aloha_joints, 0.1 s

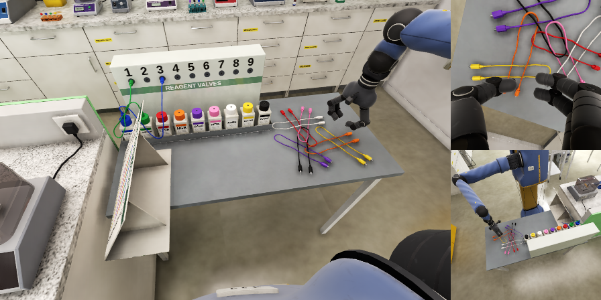R joints 112 79 -119 104 -78 2 95, 633 -642 919, 6 3 -100, 94 33 6, 30, tips 0 -27 158, 15 26 160, -15 25 160. Torso joints 700. Base. Camera 129 -29 1511, 62 -16 -77, -25 -97 -1
[1.959, 1.373, -2.082, 1.817, -1.364, 0.034, 1.664, 0.20, 0.000, -0.027, 0.158, 0.015, 0.026, 0.160, -0.015, 0.025, 0.160, 0.700, 0.000, 0.000, 0.000]

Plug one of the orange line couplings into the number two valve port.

[1.949, 1.357, -2.110, 1.710, -1.371, 0.037, 1.641, 0.20, 0.000, -0.027, 0.158, 0.015, 0.025, 0.160, -0.015, 0.026, 0.160, 0.697, 0.000, 0.000, 0.000]
